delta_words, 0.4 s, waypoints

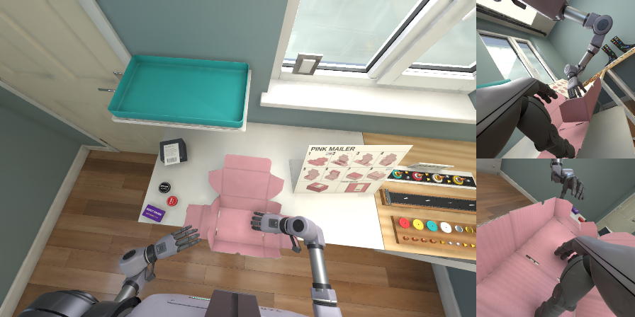R 130 849 -19, -2 100 3, -99 -3 10, 96, tips 15 -11 122, 26 105 124, 5 106 125, -16 106 122, -40 102 103. L -200 788 -74, 68 68 28, -63 74 -26, 90, tips 15 6 124, 25 -99 125, 5 -99 125, -15 -99 122, -38 -94 107. Base. Head 7 69. Camera 1644, 0 93 36, 100 0 0

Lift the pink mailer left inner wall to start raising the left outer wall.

R right 1 down 10 near 4 tipnear 1 tipright 1t503503501i500500500m500497502r500500500l500501500 L left 23 down 55 away 14 cw 3 close 1t500500500i500500500m500500500r500500500l500497499 B500500500
